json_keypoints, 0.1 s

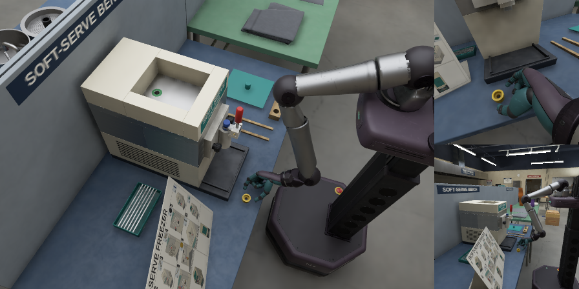R 397 232 30, 41 61 -68, 83 -55 0, 32, tips 15 14 124, 15 79 125, 6 44 75, -10 40 66, -21 39 59. Base. Camera 405 802 1188, 14 -53 -83, -95 -31 4
{"arm": {"points": [348.2, 158.9, 111.8, 375.3, 246.6, 30.2, 418.4, 217.9, 30.1], "thumb": [14.9, 14.4, 124.1], "index": [15.0, 78.8, 125.4], "middle": [6.1, 43.6, 74.7], "ring": [-9.8, 40.1, 65.7], "little": [-21.2, 38.9, 59.2]}, "base": [0.0, 0.0, 0.000]}

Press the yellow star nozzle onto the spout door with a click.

{"arm": {"points": [356.1, 171.9, 97.7, 383.8, 259.0, 15.9, 425.7, 230.9, 15.8], "thumb": [15.0, 17.4, 124.1], "index": [15.0, 76.4, 125.4], "middle": [6.1, 43.6, 74.8], "ring": [-9.8, 40.0, 65.8], "little": [-20.9, 39.0, 59.2]}}
